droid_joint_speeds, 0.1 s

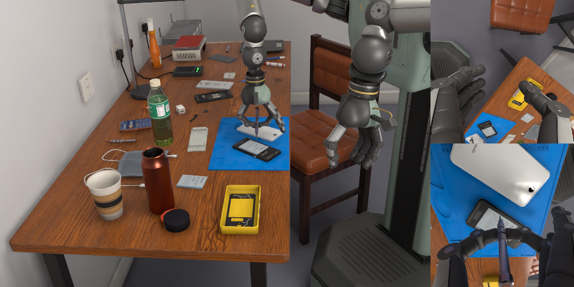R joints 116 44 -127 127 -60 3 17, 429 -198 65, 4 7 -100, -88 48 0, 5, tips 0 -13 129, 23 81 144, 0 10 131, -23 81 144. L joints 139 55 -126 125 -76 15 -26, 472 291 216, 18 0 -98, 98 -2 18, 52, tips 0 36 145, 23 -34 146, 0 -34 146, -23 -34 146. Torso joints 628. Base. Camera 1056 971 770, -33 -80 -49, -90 42 -8

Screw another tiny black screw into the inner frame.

[-0.11, 0.04, 0.09, -0.12, -0.06, 0.15, -2.39, 1.00, 0.000, 0.000, 0.000, 0.000, 0.000, 0.000, 0.000, 0.000, 0.000, 0.000, 0.000, 0.000, -0.03, 0.01, -0.02, 0.01, 0.03, -0.04, 0.01, 0.59, 0.000, 0.000, 0.000, 0.000, 0.000, 0.000, 0.000, 0.000, 0.000, 0.000, 0.000, 0.000, 0.018, 0.000, 0.000, 0.00]
